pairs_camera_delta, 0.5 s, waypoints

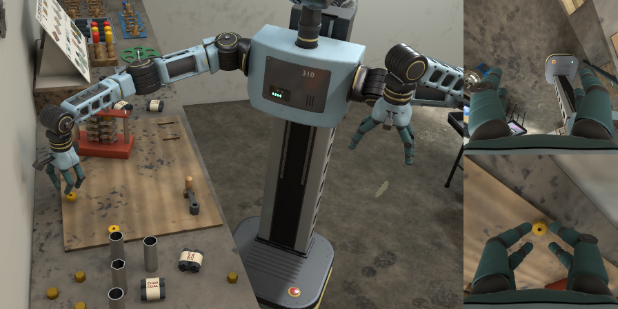R -476 86 1493, -7 80 59, -80 -39 45, 25, tips 18 -21 131, 19 21 131, -19 21 131, -19 -21 131. L 355 -15 1222, -6 80 59, -92 -28 29, 112, tips 19 66 131, 19 -66 131, -19 -66 131, -19 66 131. Base. Camera 1051, 6 -81 -59

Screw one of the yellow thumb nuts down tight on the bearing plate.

R: position x=+0 y=+32 z=+25 rotation rx=-0.1 ry=+1.5 rz=+0.4 grip=-11 thumb thumb_x=+0 thumb_y=+6 thumb_z=+0 index index_x=+0 index_y=-5 index_z=+0 middle middle_x=+0 middle_y=-5 middle_z=+0 ring ring_x=+0 ring_y=+6 ring_z=+0 | L: position x=+0 y=+0 z=+0 rotation rx=-0.1 ry=+0.0 rz=+0.0 | base forward=+0 left=+0 turn_left=+0.0
